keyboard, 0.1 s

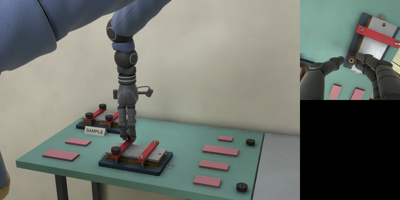R -82 500 1181, 1 100 0, -8 0 -100, 31, tips 0 -28 176, 15 26 178, -15 26 178. Base. Camera 1376, -1 31 95, 100 2 0

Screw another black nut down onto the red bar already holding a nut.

> a1 q11
